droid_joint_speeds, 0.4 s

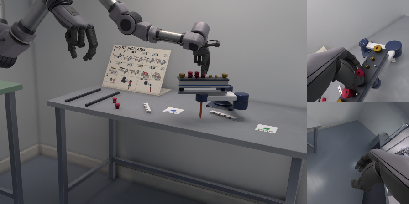R joints 13 16 128 15 -102 11, 480 -320 408, 1 0 -100, 100 -1 1, 32, tips 15 23 124, 23 71 125, 5 71 125, -11 40 66, -27 37 59. L joints 41 8 43 -31 -88 97, 586 461 243, 0 0 -100, 17 -99 0, 22, tips 15 -27 124, 22 -64 125, 5 -64 125, -12 -43 55, -28 -40 51. Torso joints 634. Base. Camera 1105 -1107 564, -43 86 -28, 89 45 3

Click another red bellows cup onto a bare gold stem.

[0.00, 0.00, 0.00, 0.00, 0.00, 0.00, 0.66, 0.000, 0.000, 0.000, 0.000, 0.000, 0.000, 0.000, 0.000, 0.000, 0.000, 0.000, 0.000, 0.000, 0.000, 0.000, -0.01, 0.00, 0.02, 0.00, -0.01, 0.00, 0.69, 0.000, 0.002, -0.001, 0.003, -0.009, 0.000, 0.000, -0.008, -0.002, 0.000, 0.004, 0.021, 0.000, 0.004, 0.017, 0.000, 0.000, 0.000, 0.000]
